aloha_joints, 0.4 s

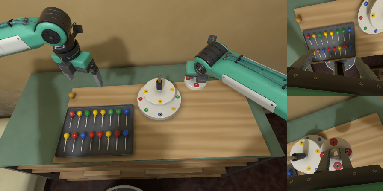R joints 114 37 -116 94 89 -60 48, 715 -192 238, 43 7 -90, 18 -98 0, 27. L joints 112 44 -91 109 109 -98 66, 519 187 326, 0 0 -100, 0 -100 0, 110. Torso joints 608. Base. Camera 246 -153 763, 51 22 -83, 31 -95 -7
[1.948, 0.770, -1.590, 1.906, 1.907, -1.709, 1.158, 1.00, 1.989, 0.650, -2.017, 1.644, 1.545, -1.045, 0.835, 0.24, 0.608, 0.000, 0.000, 0.000]

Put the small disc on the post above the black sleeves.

[1.948, 0.770, -1.590, 1.907, 1.907, -1.709, 1.158, 1.00, 2.027, 0.516, -1.949, 1.670, 1.608, -1.092, 0.869, 0.00, 0.608, 0.000, 0.000, 0.000]
